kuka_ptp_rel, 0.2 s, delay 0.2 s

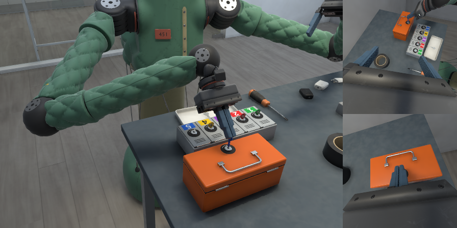R joints 69 30 -63 119 -145 92 62, 783 8 146, 73 15 -66, 20 -98 0, 1. L joints 45 65 -6 125 -78 84 -20, 621 356 332, 45 -62 -65, -88 -41 -23, 110. Torso joints 511. Camera 1327 -270 606, -81 18 -56, 22 98 1

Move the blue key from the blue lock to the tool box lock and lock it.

R: PTP_REL {A1 0.06, A2 0.19, A3 -0.65, A4 -0.01, A5 -0.18, A6 -0.48, A7 0.40}
R: GRIP(0.0)
